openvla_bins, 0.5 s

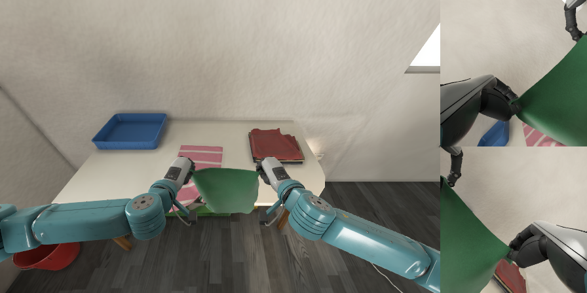R 135 86 545, -10 23 97, -14 -97 21, 0, tips 15 47 121, 21 55 126, 6 54 124. L -99 86 545, 10 23 97, -15 97 -21, 0, tips 17 -45 122, 22 -55 125, 6 -52 124. Base. Head 0 42. Camera 711, 0 -74 -67

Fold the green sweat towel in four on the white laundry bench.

128 128 129 128 128 128 0 128 128 128 128 128 128 128 128 128 129 127 129 140 145 134 0 128 128 128 128 128 128 128 128 128 128 128 128 128 128
